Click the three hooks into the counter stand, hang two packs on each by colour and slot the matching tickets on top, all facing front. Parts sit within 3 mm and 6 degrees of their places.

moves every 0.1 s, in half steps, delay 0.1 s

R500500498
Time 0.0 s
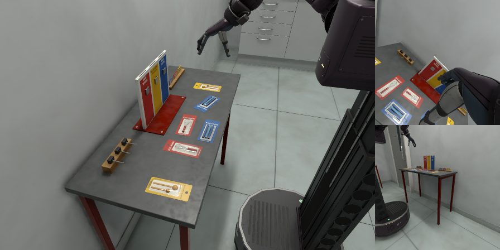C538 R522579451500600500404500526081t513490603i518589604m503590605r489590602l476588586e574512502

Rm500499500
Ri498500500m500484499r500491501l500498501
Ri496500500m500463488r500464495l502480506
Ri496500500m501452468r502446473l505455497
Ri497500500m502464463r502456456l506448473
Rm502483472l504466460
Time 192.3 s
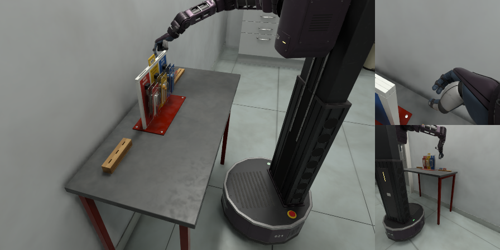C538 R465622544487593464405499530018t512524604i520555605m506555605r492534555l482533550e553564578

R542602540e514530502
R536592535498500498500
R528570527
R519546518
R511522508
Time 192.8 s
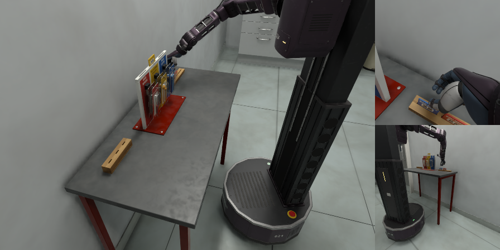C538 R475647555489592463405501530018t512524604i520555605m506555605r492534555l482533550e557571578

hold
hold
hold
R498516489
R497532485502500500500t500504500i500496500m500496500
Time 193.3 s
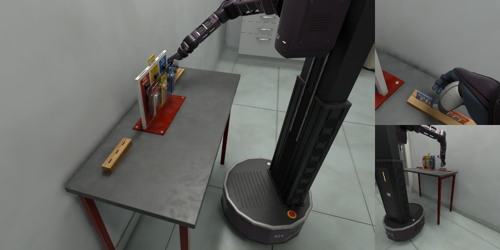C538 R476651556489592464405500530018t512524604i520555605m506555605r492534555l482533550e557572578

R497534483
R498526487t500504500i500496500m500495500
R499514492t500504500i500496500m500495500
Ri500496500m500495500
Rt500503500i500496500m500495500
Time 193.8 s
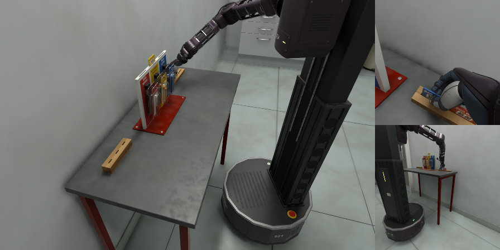C538 R475658553489593464405500530007t512529604i520550605m506548605r492534555l482533550e555578574

Rt500504500i500495500m500495500
Ri500495500m500495500
Rt500501500i500495500m499500500
R502496498t501505498i500499499m499498498
R502478498t501511496i499497498m499495497r500500498l500500498
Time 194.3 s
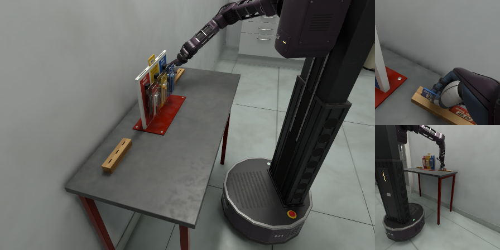C538 R475657553489593464405500530001t512531605i520544606m505545606r492534555l482533550e555578574

R503454496t502516494i498496497m499493496l501500498
R509430485t502514494i498495497r500500497
R517414473t501513495i499493497m500493497l501500498
R521402461r500500498
R522394455r500500498l500500498
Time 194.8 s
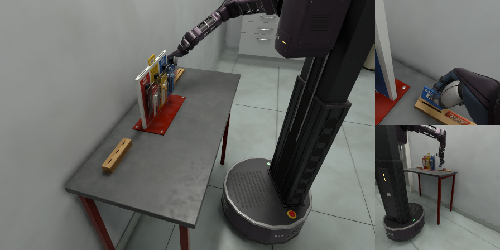C538 R477642550489593465405500530000t513534604i520545605m505544605r492534552l483533547e559571579

R523392453m499492496r500500498l500500498e521456520
R521390453e514456515
R517394450i498494498r500500498l500500498
R512394445
R504398442
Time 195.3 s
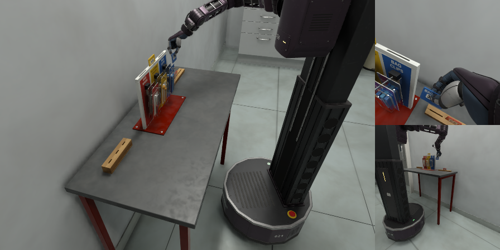C538 R482616539488593465405500530000t513533604i521544605m506544605r492534550l482533545e564561584

R497404438r500501498l500501499
R486412432
R473424426
R453458431e431490455
R440492440e433496452
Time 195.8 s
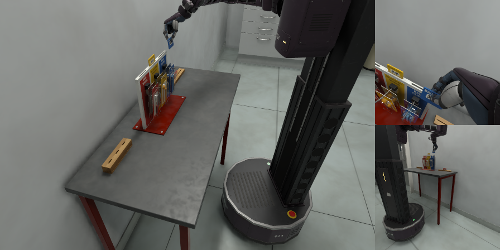C538 R478590520489593464405500530000t513533604i520544605m506544605r492535547l482534543e554556579

R449508458r499501499l500501499
R468510476
R484506487
hold
R501500496
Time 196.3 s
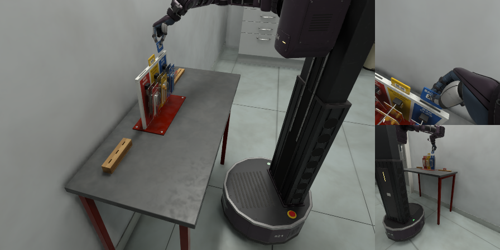C538 R468592513489593464405500530000t513533604i520544605m506544605r491536547l482535542e543556570

hold
hold
hold
R508510499508502512500
R514520499513502519500
R511518496510500514500
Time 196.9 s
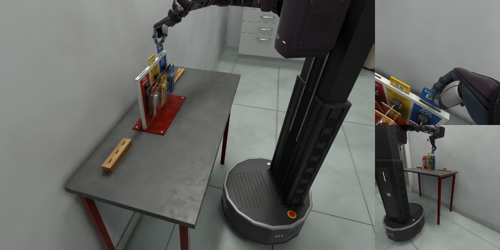C538 R469594513484593468405494531000t513533604i520544605m506544605r491536547l482535542e543557570

R503512496
R498508498
R498508500
R500508500
R502508498
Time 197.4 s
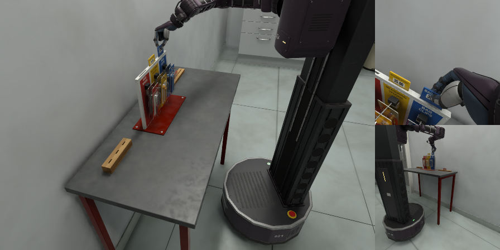C538 R469597513480593470405490530000t513533604i520544605m506544605r491536547l482535542e544559571

hold
hold
hold
R500504498
R500508498
R502508498
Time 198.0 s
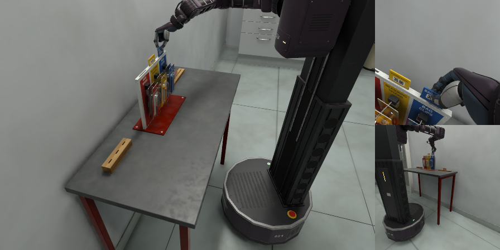C538 R469598513480593470405490530000t513533604i520544605m506544605r491536547l482535542e544560571

R502506498
hold
hold
hold
Rt500506498i499497499m499496498
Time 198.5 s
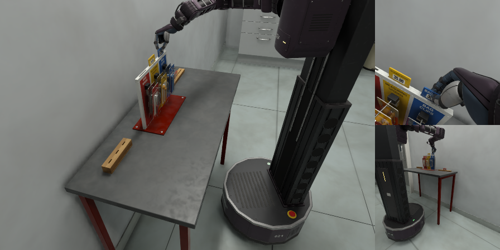C538 R469600513480593470405490530000t513533604i520544605m506544605r491536547l482535542e544561571

Rt500499500i500499500m500499500
Rt500498500i500502500m500502500
Rt500496500i500504500m500504500
Rt500494500i501508500m500509500r500500501l500500501
Rt500494500i500507500m500508500r500499505l500498504
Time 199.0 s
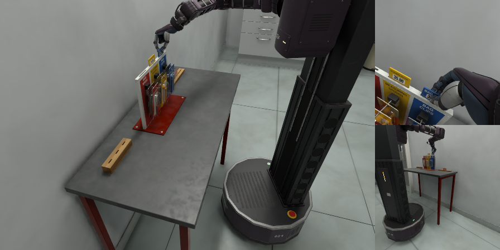C538 R469600513480593470405490530004t513530604i520547605m506547605r491536547l482535542e544561571

Rt500497500i500504500m500505500r500499504l500499503
Rl501499505
R503490496t500498500i500502500m500502500r500498503
R503474496l501499503
R502464498r500499503l500499502
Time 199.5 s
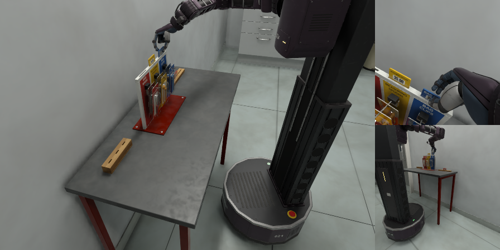C538 R469599513480593470405490530016t513525604i520553605m506554605r491533552l482533548e544561571

R502464498l500500501
R502474498l500500501
Rr500501501
hold
Rr500501501
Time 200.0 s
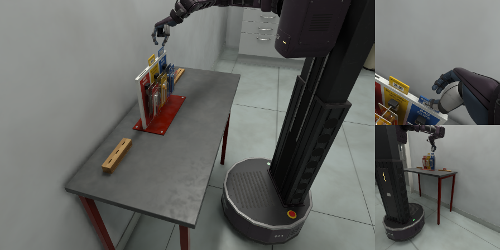C538 R469592513480593470405490530018t513524604i520554605m506555605r491534555l482533550e544558571

Rr500500501
R505496509
R509492532
R515492562498500498500
R521496589497500495500e561484547
R525512602497500495500
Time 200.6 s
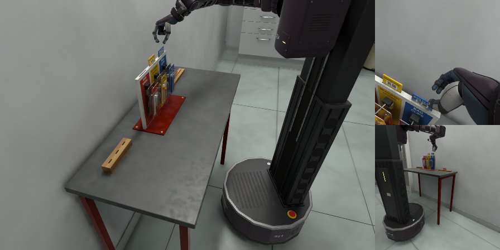C538 R470591520481593470405491530018t513524604i520554605m506555605r492534556l482533550e548557575

R523530602497500495500
R520550593497500493500
R518564580
R517578574499500496500
R514586570499500496500
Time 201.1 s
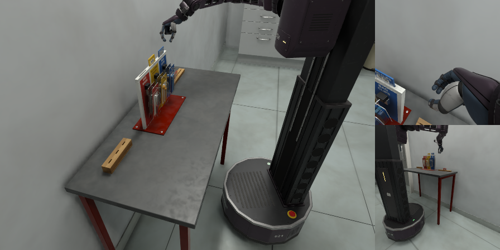C538 R475601545486593467405496530018t513524604i520554605m506555605r492534556l482533550e564557585

R513590565496500497500
R514598559498500498500
R513600553498502498500
R512602549
R510600545498500498500
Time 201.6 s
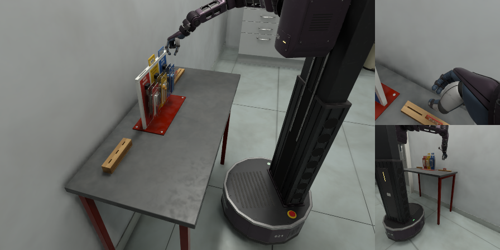C538 R479626563488593465405500530018t513524604i520554605m506555605r492534556l482533550e568562586

R509594542e475530483
R508576534500500498500e477530484
R506554525e488532486
R506532513
R503512505
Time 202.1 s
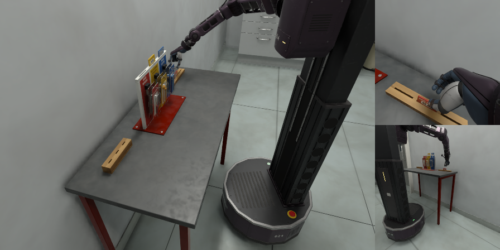C538 R481649573490593464405502530018t513524604i520554605m506555605r492534556l482533550e563571582

hold
hold
hold
hold
R500514490
R499530484t500504500i500495500m499494500
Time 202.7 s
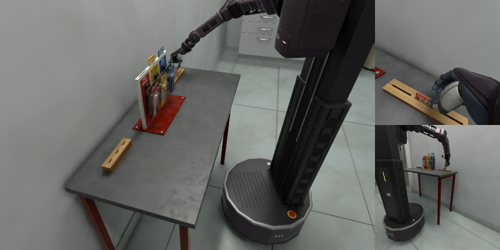C538 R481650574490593464405502530018t513524604i520554605m506555605r492534556l482533550e563572581

R497532481
R499526486i499495500m500494500
R499514492t500503501i499495500m500494500
Rt500503501i500495500m500494500
Rt500504500i500495500m500494500
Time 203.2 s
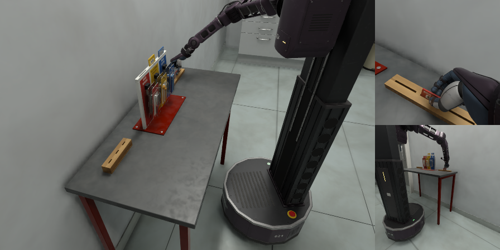C538 R480657571490593464405502530008t513528604i520549605m505548606r492534556l482533550e561577578

Rt500506500i500495500
Rt500506500
Rt500505498i499498499m500497498
R503494496t501510496i499496498m499494497r500500498l501501498
R501474496t501515493i498493496m499492495
